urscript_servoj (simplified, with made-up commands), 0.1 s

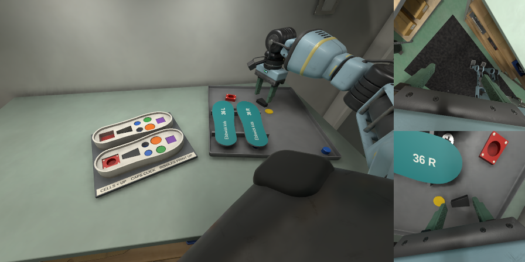R joints 101 78 -65 68 -96 96 -84, 458 -659 50, 0 0 -100, 96 -29 0, 60. L joints 38 121 14 99 125 -106 16, 359 480 320, 0 0 -100, 0 -100 0, 110. Torso joints 377. Base. Head -41 44. Camera 187 -55 423, 54 -48 -69, -66 -75 0
right: servoj([1.7694, 1.3643, -1.1304, 1.1901, -1.6759, 1.6756, -1.4675])
right: rq_move(116)
left: servoj([0.6612, 2.1095, 0.2507, 1.7231, 2.1861, -1.8482, 0.2709])
left: rq_move(0)
set_torso([0.377])
set_base([0.000, 0.000, 0.0000])
set_head([-0.7236, 0.7623])

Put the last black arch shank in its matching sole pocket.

right: servoj([1.7639, 1.3649, -1.1322, 1.1909, -1.6753, 1.6676, -1.4685])
